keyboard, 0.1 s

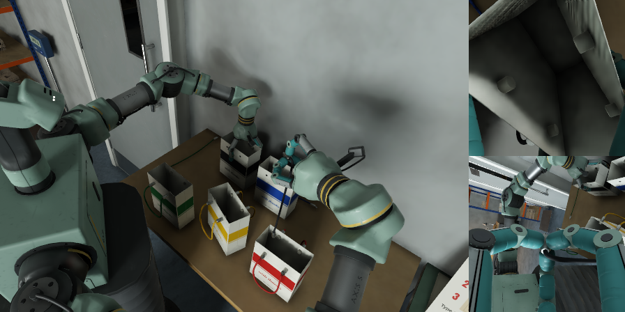R 139 430 470, -32 35 88, 4 93 -35, 6, tips 0 -12 133, 8 4 132, -11 6 132. L 81 805 898, 0 100 0, -73 0 -69, 100, tips 0 63 147, 50 -29 147, -45 -27 147. Base. Camera 1801, 4 68 73, 100 -6 0

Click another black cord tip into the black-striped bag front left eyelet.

R> z2 L> r2 x15 thumb 0 -5 0 index -6 3 0 middle 4 3 -1
